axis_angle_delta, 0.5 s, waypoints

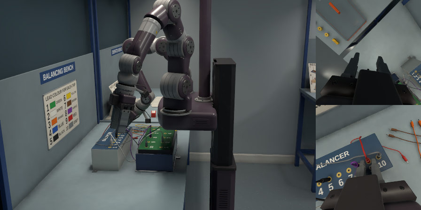R 371 -213 137, 62 -18 -76, -27 -96 1, 19. L 247 444 339, 21 14 -97, 58 -82 1, 50. Base. Camera -28 1541 696, 12 -96 -24, -99 -12 -2

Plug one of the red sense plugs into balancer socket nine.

right position: -4.4 1.5 9.4; gripper: 1.9
left position: 0.0 0.1 0.0
base: 0.0 0.0 0.0
